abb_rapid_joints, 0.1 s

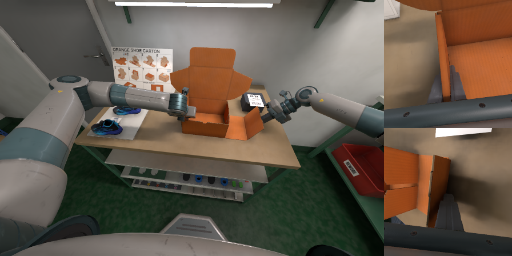R joints 76 57 -85 89 -64 63 -155, 635 -273 25, 3 61 -79, -4 -79 -61, 0. L joints 85 30 -101 114 45 -77 90, 664 95 25, 57 -2 -82, -4 -100 0, 9. Torso joints 675. Base. Head 6 49. Camera 130 6 547, 66 7 -75, 10 -100 0
T_ROB_R: MoveAbsJ [76.0,56.6,-85.5,88.7,-63.9,63.3,-155.3], vmax, fine, tool0;
T_ROB_R: g_MoveTo 0.0;
T_ROB_L: MoveAbsJ [85.4,30.4,-100.7,114.2,45.3,-77.5,89.6], vmax, fine, tool0;
T_ROB_L: g_MoveTo 9.0;
Set_torso [674.9];
Set_base [0.0,0.0,0.0];
Set_head [5.6,48.7];

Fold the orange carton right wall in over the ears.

T_ROB_R: MoveAbsJ [76.3,56.0,-86.1,88.9,-65.2,63.3,-154.3], vmax, fine, tool0;
T_ROB_R: g_MoveTo 0.3;
T_ROB_L: MoveAbsJ [84.2,30.1,-101.5,114.1,41.7,-77.5,91.3], vmax, fine, tool0;
T_ROB_L: g_MoveTo 0.0;
